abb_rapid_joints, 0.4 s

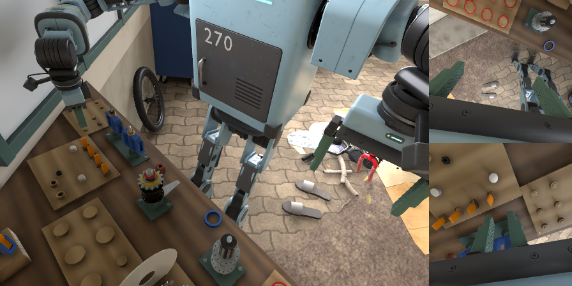R joints 69 60 -77 111 73 -84 70, 392 -308 929, 0 0 -100, -34 -94 0, 22. L joints -10 107 27 126 109 -88 42, 307 380 1149, 0 0 -100, 0 -100 0, 110. Torso joints 520. Base. Camera 626 336 1427, -60 -40 -69, -62 78 8
T_ROB_R: MoveAbsJ [68.6,59.8,-76.9,111.0,73.1,-84.1,70.4], vmax, fine, tool0;
T_ROB_R: g_MoveTo 22.0;
T_ROB_L: MoveAbsJ [-10.2,107.3,27.0,126.1,108.7,-87.6,42.3], vmax, fine, tool0;
T_ROB_L: g_MoveTo 110.0;
Set_torso [519.8];
Set_base [0.0,0.0,0.0];

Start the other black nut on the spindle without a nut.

T_ROB_R: MoveAbsJ [72.5,46.9,-81.7,90.6,73.5,-80.1,20.6], vmax, fine, tool0;
T_ROB_L: MoveAbsJ [-9.9,107.1,27.0,126.2,108.8,-87.8,42.4], vmax, fine, tool0;
Set_base [0.1,-0.1,0.0];
